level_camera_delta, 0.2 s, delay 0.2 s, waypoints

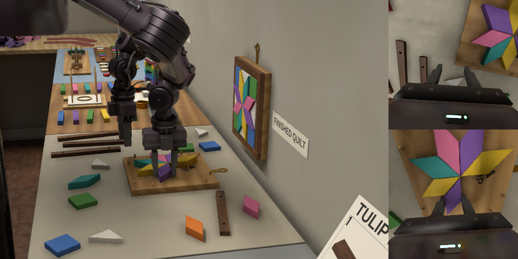R -75 565 1319, 0 100 0, 98 0 22, 37. L -198 528 1472, 0 100 -1, 35 -1 -94, 54. Base. Camera 600, 0 32 95, 100 -1 0

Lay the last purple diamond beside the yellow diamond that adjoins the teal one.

R500502501500500500507 L453500409 B500500500
